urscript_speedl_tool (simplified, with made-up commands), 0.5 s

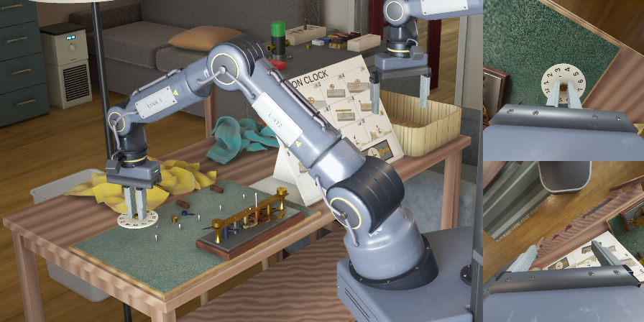R 341 584 1760, 0 100 0, -96 0 -28, 110. L -257 758 1600, 0 100 0, -91 0 40, 14. Base. Camera 1632, -1 37 93, 100 4 0

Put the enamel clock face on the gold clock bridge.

right: speedl(in_tool([0.000, 0.000, 0.000, 0.00, 0.00, 0.00]), a=5)
right: rq_move(0)
left: speedl(in_tool([-0.109, -0.188, -0.069, -0.02, 0.00, 0.60]), a=5)
left: rq_move(255)
set_base([0.000, 0.000, 0.000])
